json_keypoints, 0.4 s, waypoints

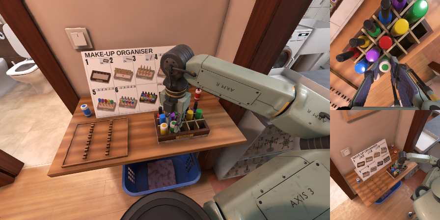R 566 -28 86, 0 -1 -100, -54 -84 0, 28. Base. Camera 238 1 476, 72 1 -70, 1 -100 0
{"arm": {"points": [565.6, -27.3, 205.7, 578.9, -7.8, 85.7, 552.8, -48.1, 85.8]}, "base": [0.0, 0.0, 0.000]}

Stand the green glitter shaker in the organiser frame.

{"arm": {"points": [565.5, -27.4, 201.3, 576.7, -11.3, 81.2, 555.1, -44.6, 81.3]}, "base": [-0.1, 0.1, 0.000]}
